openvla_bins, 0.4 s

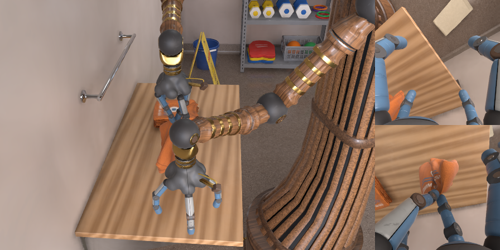R -44 -29 1368, 3 82 58, -90 27 -33, 0, tips 0 -8 182, 116 0 177, 1 9 183, -116 0 177. L 0 253 1192, 3 82 58, 11 57 -81, 160, tips 0 90 179, 89 0 179, 0 -90 179, -89 0 179. Base. Camera 1080, -3 -82 -57

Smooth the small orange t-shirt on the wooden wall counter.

157 119 152 128 135 133 0 128 128 128 128 128 128 128 128 128 128 128 128 128 128 128 128 128 128 210 128 128 128 128 128 128 128 128 128 128 128 128 128 128 128
